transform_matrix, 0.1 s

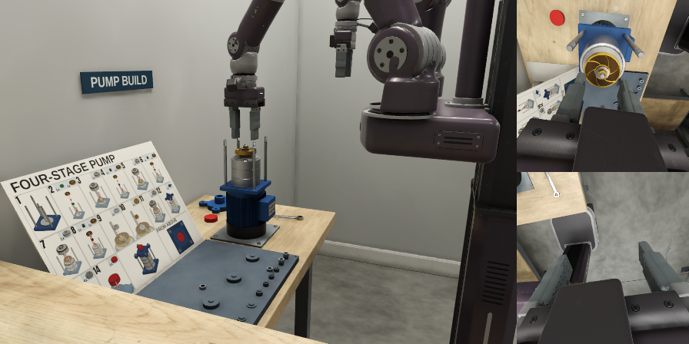R 287 -295 1155, 1 0 -100, 6 -100 0, 94. L 454 57 1003, -1 -1 -100, -100 4 1, 46. Base. Camera -24 996 1180, 41 -88 -26, -91 -42 0
right matrix: 0.998 0.058 0.009 0.287 0.058 -0.998 0.002 -0.295 0.009 -0.001 -1.000 1.155; gripper: 0.094
left matrix: -0.040 -0.999 -0.009 0.454 -0.999 0.040 -0.008 0.057 0.008 0.009 -1.000 1.003; gripper: 0.046
base: 0.000 0.000 0.000

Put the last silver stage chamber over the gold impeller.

right matrix: 0.998 0.057 0.010 0.287 0.057 -0.998 0.001 -0.295 0.010 0.000 -1.000 1.155
left matrix: 0.030 -1.000 -0.010 0.454 -1.000 -0.030 -0.008 0.084 0.008 0.010 -1.000 1.023
